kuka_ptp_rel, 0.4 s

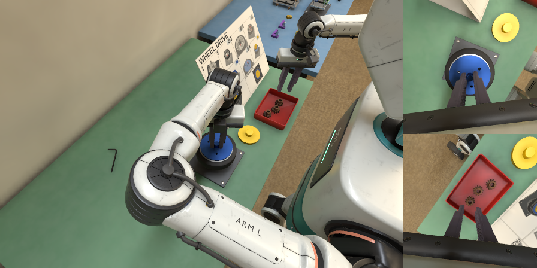R joints 77 87 -75 127 -89 93 -83, 329 -376 94, 0 0 -100, 84 54 0, 28. L joints 108 13 -105 98 -74 77 23, 409 7 109, 0 0 -100, -85 -53 0, 17. Torso joints 336. Base. Camera 229 361 730, 32 -47 -82, -83 -56 0

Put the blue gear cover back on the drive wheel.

L: PTP_REL {A1 -0.40, A2 -0.08, A3 -0.31, A4 0.07, A5 -0.41, A6 -0.37, A7 0.13}
L: GRIP(30.1)
